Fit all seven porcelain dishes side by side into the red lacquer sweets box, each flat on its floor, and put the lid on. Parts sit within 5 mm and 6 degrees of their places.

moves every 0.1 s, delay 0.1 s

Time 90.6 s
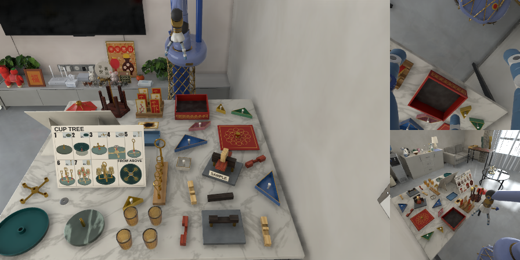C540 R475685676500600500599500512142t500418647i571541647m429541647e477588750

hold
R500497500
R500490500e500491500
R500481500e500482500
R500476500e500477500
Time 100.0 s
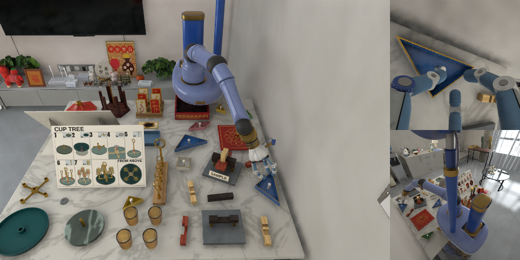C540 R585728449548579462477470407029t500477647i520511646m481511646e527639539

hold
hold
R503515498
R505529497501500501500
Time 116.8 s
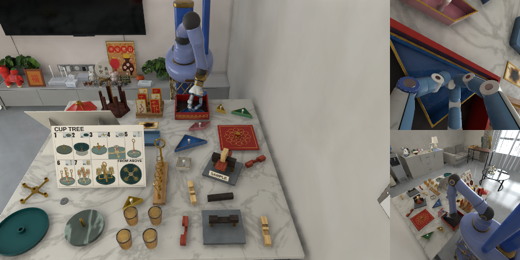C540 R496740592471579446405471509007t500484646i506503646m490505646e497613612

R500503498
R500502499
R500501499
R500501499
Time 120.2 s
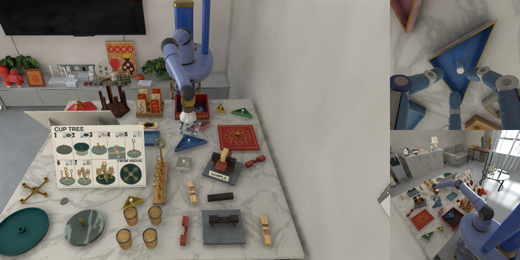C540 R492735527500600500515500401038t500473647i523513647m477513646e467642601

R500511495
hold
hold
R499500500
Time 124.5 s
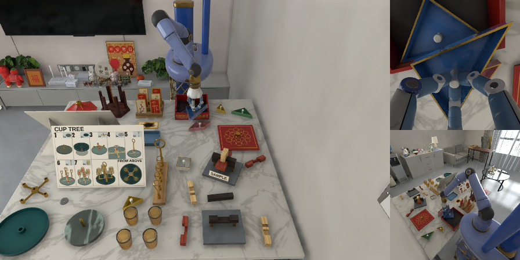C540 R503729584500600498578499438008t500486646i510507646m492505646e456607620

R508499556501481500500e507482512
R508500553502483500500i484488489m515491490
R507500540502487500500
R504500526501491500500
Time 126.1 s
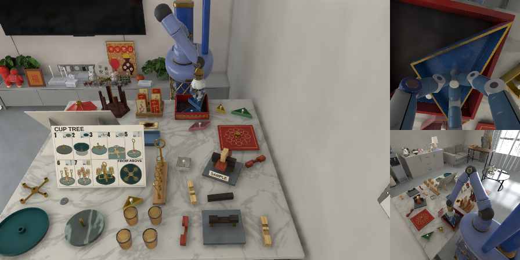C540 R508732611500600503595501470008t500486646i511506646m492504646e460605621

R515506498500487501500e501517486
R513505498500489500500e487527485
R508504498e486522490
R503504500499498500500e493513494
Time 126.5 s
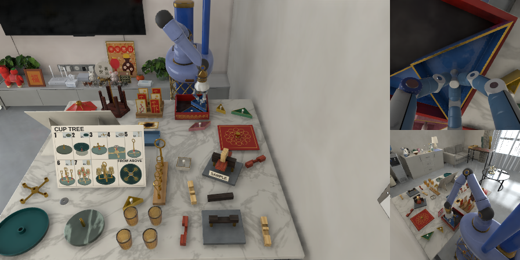C540 R513735609499600503599502487008t500486646i510506646m492504646e459612615

R501506501e500507496
R500508501500500500500e502506496
R500511501
R500512502i485488490
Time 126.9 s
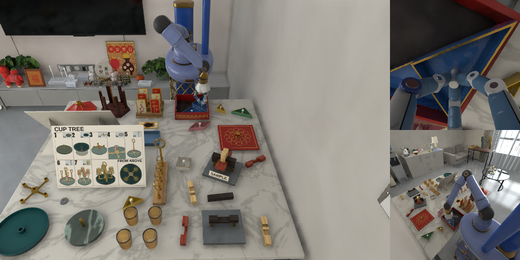C540 R514738609499600503599502489008t500486646i510506646m491504646e458618612

R500511501
R501509500
R501507499t500516491i487489491m516493490
R500503499
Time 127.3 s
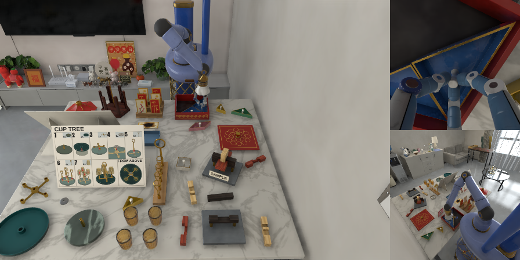C540 R514743609499600503599501489008t500485647i510506646m491504646e459620610

R500501500
Ri485487489
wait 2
R500500500t500507497i492493496m508496496
Rt500501500i499500500m501500500
R500499500t500499500i501500500m499500500
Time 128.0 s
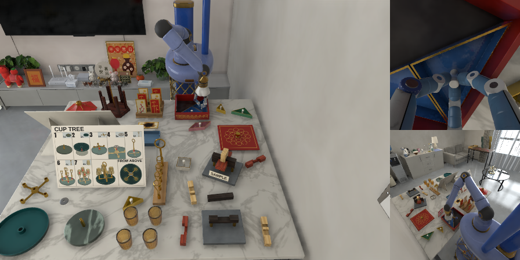C540 R514743609499600503599501488009t500485646i511506647m491505646e460621610

R500497500t500499500i501501500m499501500
R500491500t500498499i502501499m498501499
R500484500500501500500t500498499i502501499m498501499
R502477500500505500500t500491499i508504499m490506500
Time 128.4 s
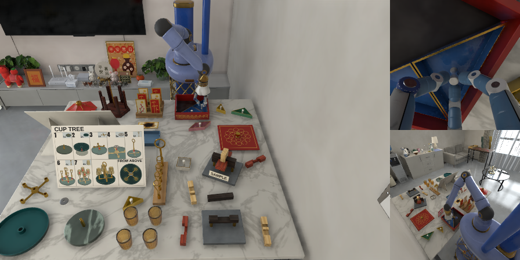C540 R514740609499600503599501488014t500482646i513508646m489506645e459618612

R506474500500510500500t500489500i510506500m488507501
R511481499500517500500t500493501i509505501m489507501
R515490499500524500500t500497501
R518496498500528500500
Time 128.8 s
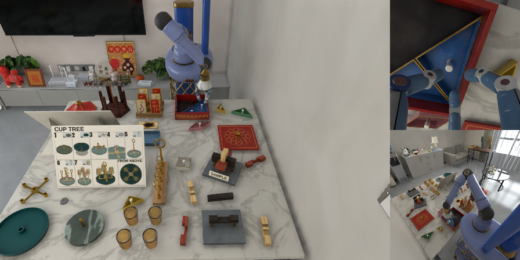C540 R517732609499600502595501470035t500473646i522513646m479512646e460612615

R519499499499529500500
R519500499499529500500
R519500499500530500500
R518500499500530500500e516501496
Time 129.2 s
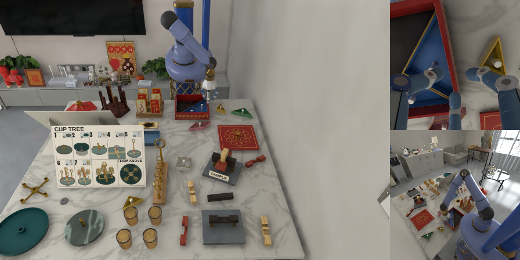C540 R526732608499600502570502429038t500473647i523513647m477514646e470611613

R518500499499529500500
R519499499499529500500
R519499499500529499500
R518500499500530499500
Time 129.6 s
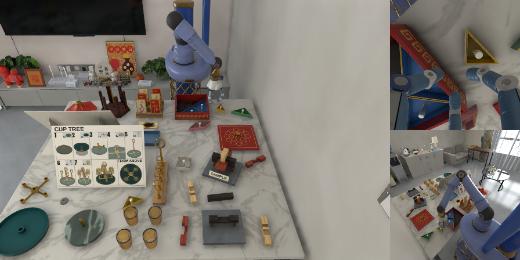C540 R533732607499600501540501408038t500473647i523513647m477514646e476611612

R518500499500530500500
R519499499499530500500
R518500499499529499500
R515505499499525499500
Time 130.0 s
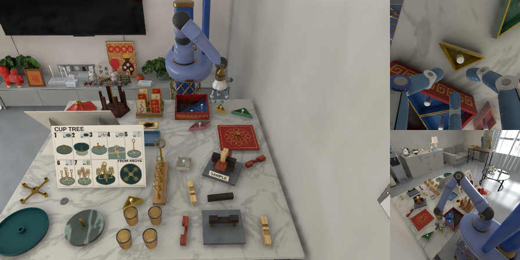C540 R542732607500600500492500400038t500473647i523513647m477514646e486610612

R512511499500520500500
R508514499500512500500
R504513500500506499500
R501508501
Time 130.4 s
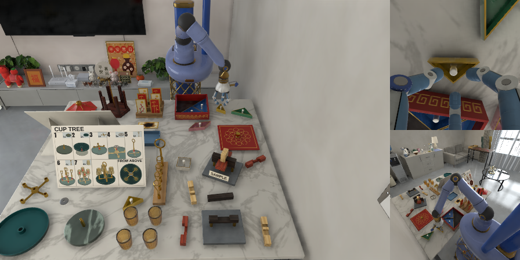C540 R545736606500600500472500404038t500473647i523513647m477514646e491612611

hold
hold
hold
R498507500t500505500i495497500m504498500
R496514500
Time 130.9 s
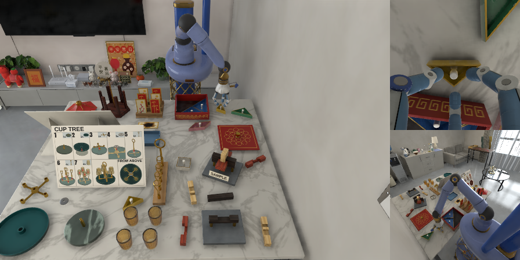C540 R545738607501600500471500404038t500473647i523513647m477514646e492614610

R496515500t500505500i495497500m504498500
R499512500t500505500i495497500m504497500
R500507500t500505500i495497500m504497500
R500502500500500501500t500505500i495497500m504497500
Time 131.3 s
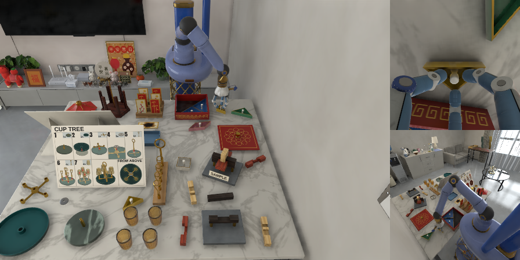C540 R544743607501600500471500404027t500479647i518510647m481511646e493617609

R499500500t500505500i495497500m504498500
Rt500505500i495497500m504498500
Rt500505500i495497500m504498500
Rt500500499i499499499m504498500
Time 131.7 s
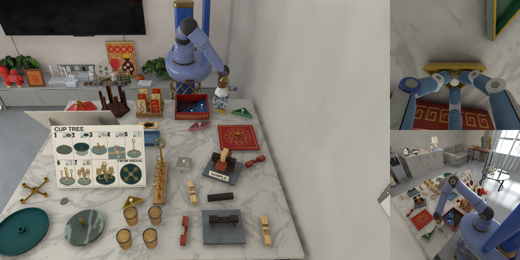C540 R544744607500600500471500404015t500485647i512507647m485508647e494617608

Rt500499499m504497500
Rm504497500
Rm505497500
Rt500502499i497498498m502499498
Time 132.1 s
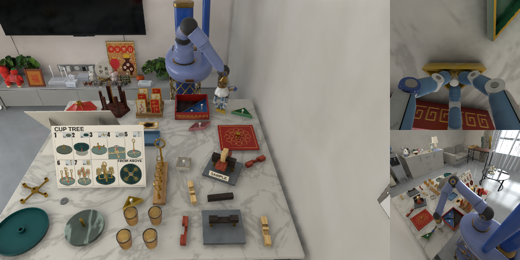C540 R544744607500600500471500404012t500484647i512507647m489506647e494617608

Rt500506498i492496496m506497496
Rt500510495i487493493m510495493
Rt500507497i491495496m508496496
hold
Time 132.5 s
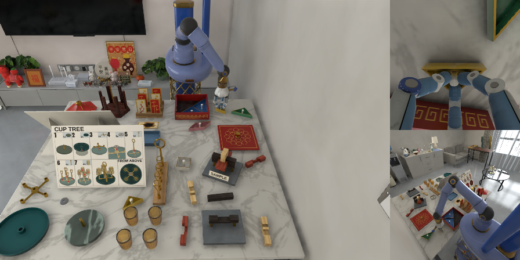C540 R544744607500600500471500404009t500485646i511506646m491505646e494617608

hold
hold
R500498500
R500492500
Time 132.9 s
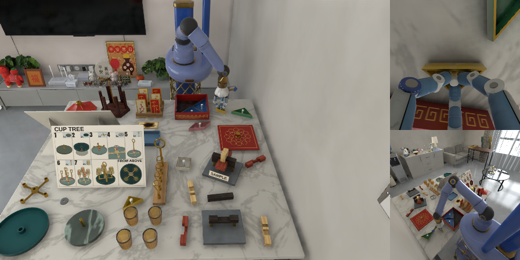C540 R544744607500600500471500404009t500485646i511507646m491505646e494617608

R500483500
R499471500500501500500
R497462500500504500500t500507497i492494495m508495495
R492467499500510500500i490493494m509494494
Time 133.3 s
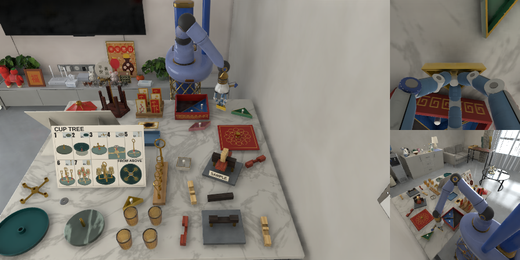C540 R544733607500600500469500405009t500485646i511506646m491505646e489610613

R488477499500517500500t500509496i489492493m510494493
R484489497500524500500
R481496497501528500500m510494494
R480500497501529500500
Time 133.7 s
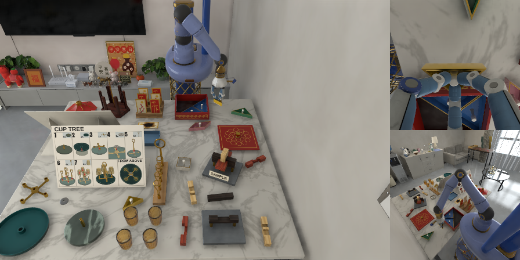C540 R538727606500600500441500419008t500485646i510506646m491505645e485603618

R479500497500530500500
R480500498500529500500
R479499498500529500500
R479500498500529500500
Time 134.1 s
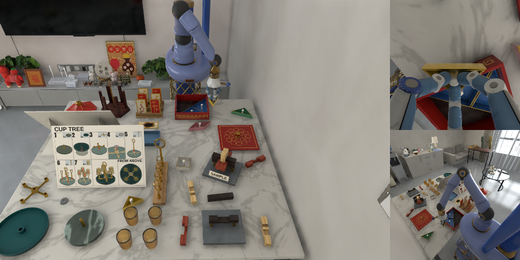C540 R530727605500600500415500447008t500485646i510506646m491505646e483600620

R480499497500530500500
R480500498501530500500e499491509
R479500497500529500500
R480500497500529500500
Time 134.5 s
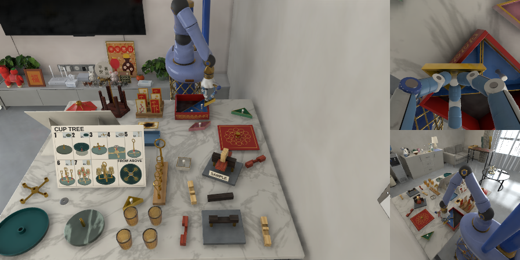C540 R521727604500600500401500488008t500485646i510506646m491505646e482596624

R480499497500529500500
R479499498500529500500
R479499498500529500500
R480500498500529500500
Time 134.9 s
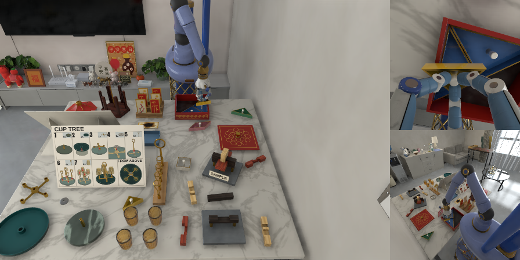C540 R513727603500600500404500530008t500485646i510506646m491505646e481593627

R480500497500530500500
R480499497500530500500
R479499497500529500500
R480500497500528500500
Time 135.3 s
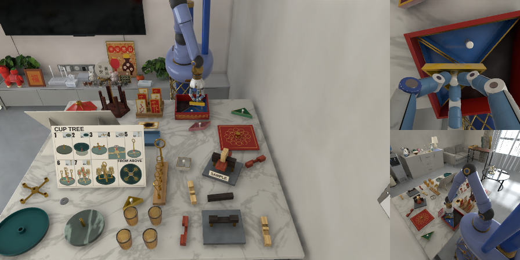C540 R505727602500600499426501567008t500485646i510506646m491505646e479592630

R480500498500529500500
R479500498500530500500
R479499498500530500500t500510495i490492494m509494495e488499502
R480499497500529500500e485500501
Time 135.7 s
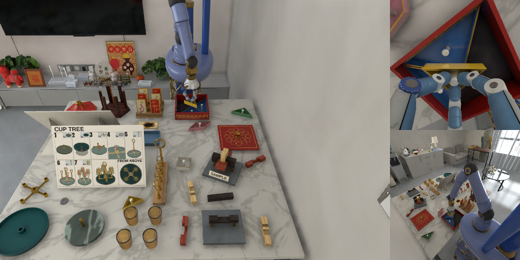C540 R495727601500600499466501594008t500485646i510506646m491505646e476591631

R479500497500529500500e486501502
R480500498500529500500e488501502
R479500498500529500500e486501503
R479500498500529499500e488500502
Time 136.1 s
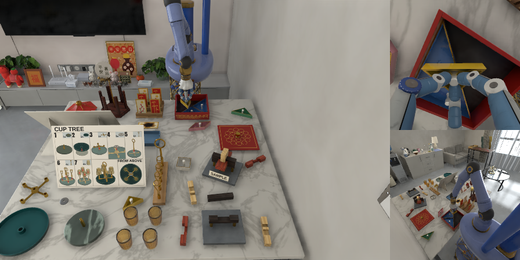C540 R486727600500600499508501600008t500485646i511506646m491505646e470591632

R480501497500529499500e488501502
R483505498500525500500
R486510498500520500500
R491513499500513500500
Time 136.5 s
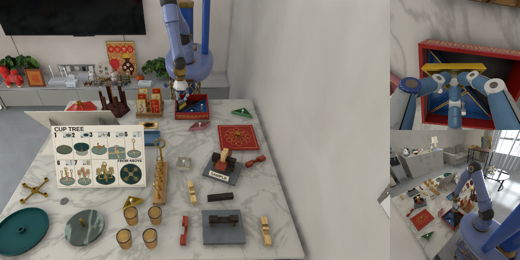C540 R479729599501600499543500590008t500485646i511506646m491505646e467592631

R496513499500506500500
R499508500
hold
hold
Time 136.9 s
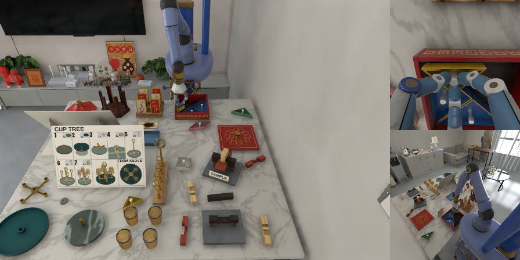C540 R478733599501600499548500588008t500485646i511506646m491505646e467595628

hold
R504501502504501504500
R507503504507502507500
R506504503505502506500
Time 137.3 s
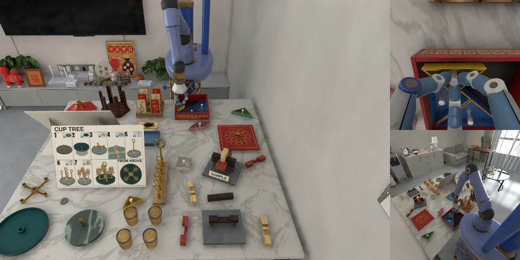C540 R479734600496600504549498587008t500485646i511506646m491505646e471596626

R502505501
R500506501
R500508500
R500511500
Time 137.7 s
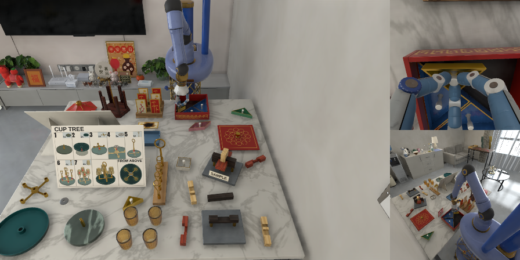C540 R480736600493600506550498586008t500485646i511506646m491505646e474598624

R500513500
R500513500
R500511500
R500506500
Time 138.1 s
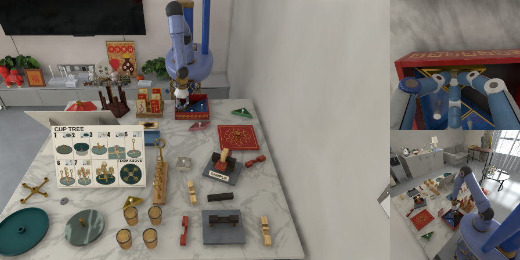C540 R480741600493600506550498587008t500485646i511506646m491505646e475601620

hold
hold
Rt500505498i495495497m504497498
R500499500t500501500i499500500m501500500
Rt500499500i501500500m499500500
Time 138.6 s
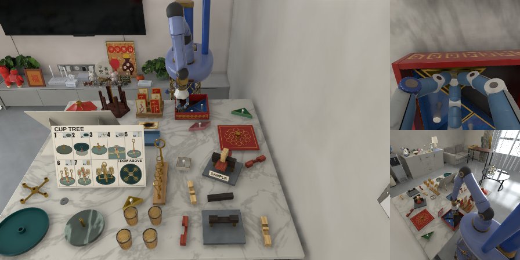C540 R480742600493600506550498586009t500485646i511506646m491505646e476602619

R500497500t500498500i501501500m499501500
R500492498500499500500t500498499i502501499m498501499
R500486495500497499500t500498499i502501499m498501499
R499479486501491499500t500492500i508505500m490506500
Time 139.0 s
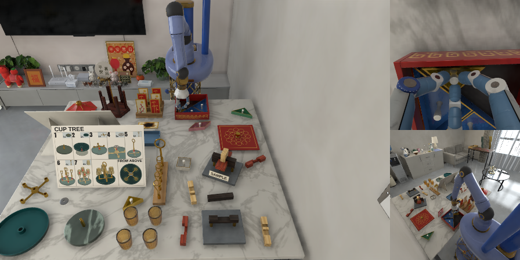C540 R480741600493600506550498587013t500483646i513507647m490506646e475601620

R497476476501484499500t500490501i510506501m488507501
R495477465501477498500t500493501m489506501
R495481459501472498500t500497500i505503500
R494483456500470498500t500499500
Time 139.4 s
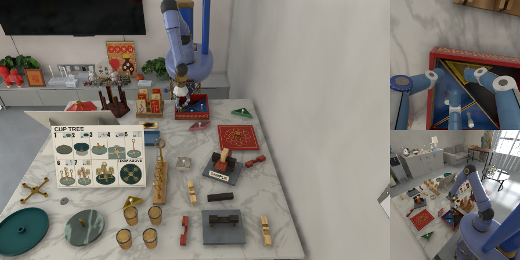C540 R479732591494600505530496595034t500474647i521512647m479512646e466598625

R495483455500470497500
R495482456500471497500
R494482456500471498500
R494482455499470499500
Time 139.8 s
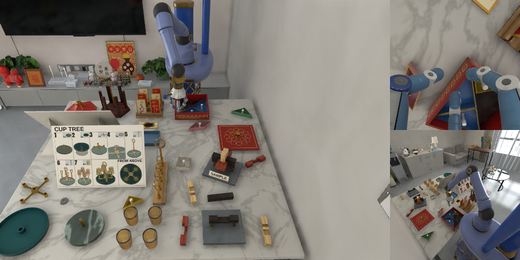C540 R477724572496600505487495599038t500473647i523513647m476513647e457604623

R495483455499470498500
R495483455499470498500
R495483456499470499500
R495483456498470499500
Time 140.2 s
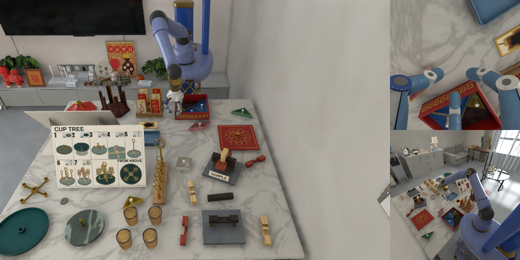C540 R474716551498600503442497581038t500473647i523513647m476513647e452615616

R495483455498470499500
R495483457499471499500
R496484460499473500500
R497489471498480500500
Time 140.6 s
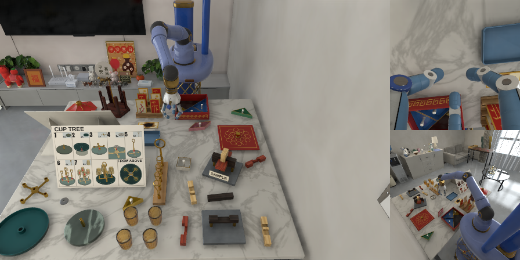C540 R472709533500600502413499550038t500473647i523513647m476513647e456628608

R498493481498487500500
R499496490
R500499497
hold
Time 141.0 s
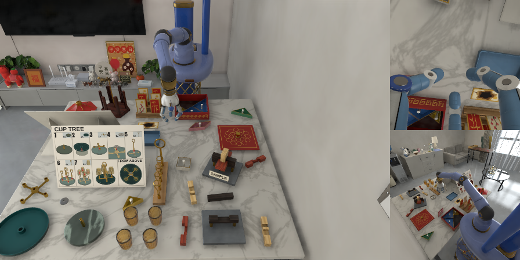C540 R471706526500600500406500535038t500473647i523513647m476513647e459632605

R500499500500500500500
hold
hold
hold
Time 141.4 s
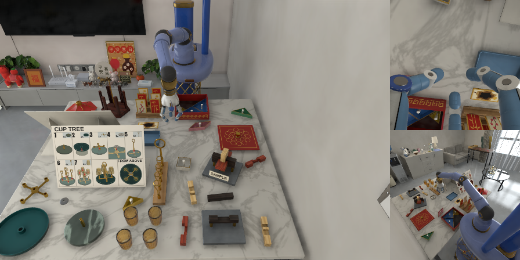C540 R471706525500600500406500535038t500473647i523513647m476513647e459632605

B504501500
B511504500
R500501499 B518508500
B525511500
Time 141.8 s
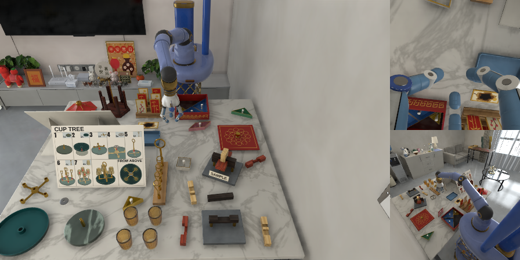C540 R472706523500600500406500535038t500473647i523513647m476513647e460632603

B531512500
B535513501
B539515501
B540516500
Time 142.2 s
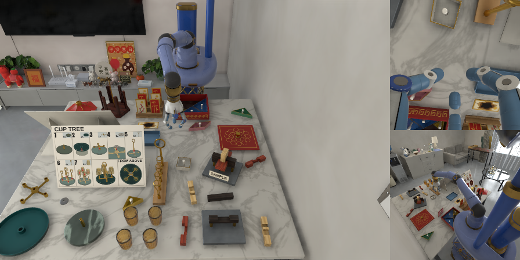C540 R478706509500600500406500535038t500473647i523513647m476513647e465632591

B538516500
B536515500
B532512501
B527510500
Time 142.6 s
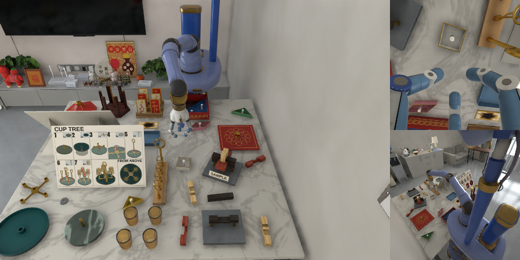C540 R485706492500600500406500535038t500473647i523513647m476513647e473632572

B520508500
B511505500
hold
hold
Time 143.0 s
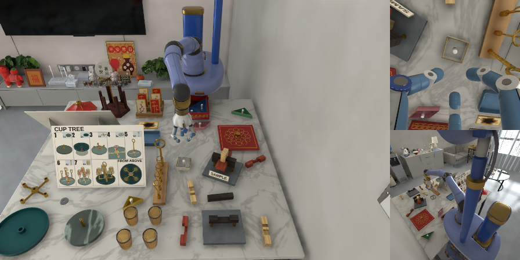C540 R487706487500600500406500535038t500473647i523513647m476513647e475632566

hold
hold
R500504500
R500509500
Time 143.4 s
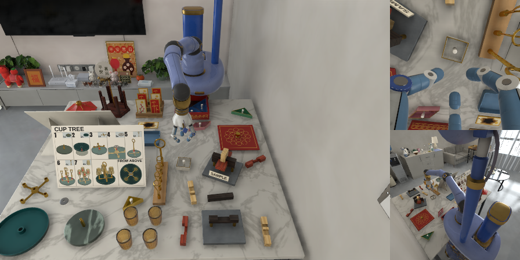C540 R487706487500600500406500535038t500473647i523513647m476513647e475632566

R501517500
R502525500
R502532500
R501536499
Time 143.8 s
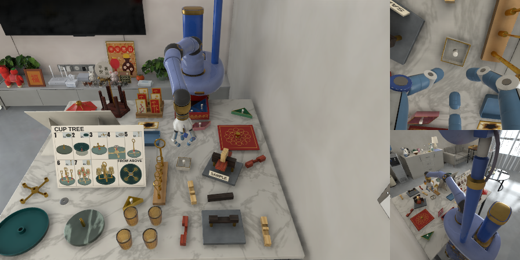C540 R488715487500600500406500535038t500473647i523513647m476513647e475635566

R500538499
R499538500
R499534500
R499528499499499500500
